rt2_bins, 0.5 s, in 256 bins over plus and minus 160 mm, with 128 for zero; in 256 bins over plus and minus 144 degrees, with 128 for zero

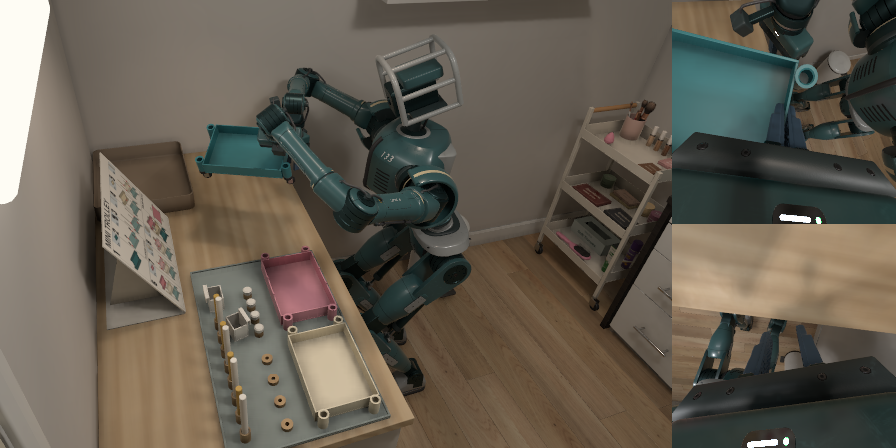R 372 -127 152, 1 0 -100, 48 -88 0, 34. L 414 43 302, -26 -60 -76, -94 34 6, 3. Base. Camera 592 1320 1049, -20 -76 -61, -98 21 7

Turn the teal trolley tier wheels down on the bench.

0 128 128 128 128 128 128 176 122 148 69 134 121 111 255 128 128 128
